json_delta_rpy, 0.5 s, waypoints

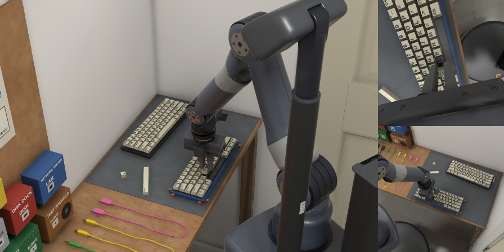R 435 36 55, 8 -12 -99, -83 -56 0, 14. Base. Camera -745 835 1252, 68 -43 -59, -54 -84 -2

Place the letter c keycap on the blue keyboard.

{"arm": {"position": {"x": 0.7, "y": -1.2, "z": -1.1}, "grip": 0.09}, "base": {"forward": 0.1, "left": 0.0, "turn_left": 0.0}}
